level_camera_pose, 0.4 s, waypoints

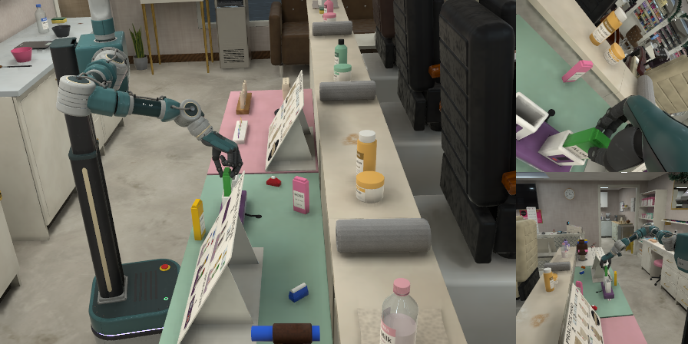R -137 819 1609, 2 98 -20, 100 -3 -6, 17, tips 16 28 126, 21 60 126, 3 61 125, -9 40 66, -21 39 60. Base. Camera 1812, -2 45 89, 100 5 0
R466705652502598480600497494017t500500500i500500500m500500500r500500500l500500500 B500500500

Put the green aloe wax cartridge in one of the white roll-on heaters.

R466716652501598481600498494003t500531489i499486495m501488494l500499500
